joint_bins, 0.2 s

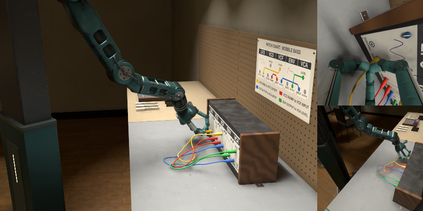R joints 12 23 50 20 -48 57, 601 -142 51, 50 -51 -70, -16 -85 50, 1, tips 0 -10 136, 5 3 134, -10 6 137. Torso joints 821. Base. Camera -483 -1096 576, 62 73 -27, 76 -65 -2

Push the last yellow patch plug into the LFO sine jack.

130 135 116 133 130 123 0 128 129 128 127 127 127 129 127 127 128 128 128 128
